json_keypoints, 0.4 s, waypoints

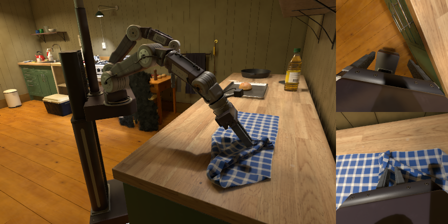R 485 -678 932, 50 -34 -79, -57 -82 0, 20. L 438 -4 984, 0 0 -100, 0 -100 0, 110. Camera 52 -1214 1297, 24 90 -35, 96 -28 -5
{"right": {"points": [425.0, -637.2, 1027.3, 496.5, -662.1, 932.2, 474.0, -694.7, 932.0]}, "left": {"points": [437.9, -4.6, 1103.6, 437.7, -69.4, 983.4, 437.6, 60.6, 983.7]}}

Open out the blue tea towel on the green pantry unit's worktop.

{"right": {"points": [425.1, -637.0, 1026.0, 494.9, -664.6, 930.9, 475.8, -692.3, 930.8]}, "left": {"points": [437.9, -4.6, 1103.5, 437.9, -69.5, 983.4, 437.8, 60.5, 983.5]}}
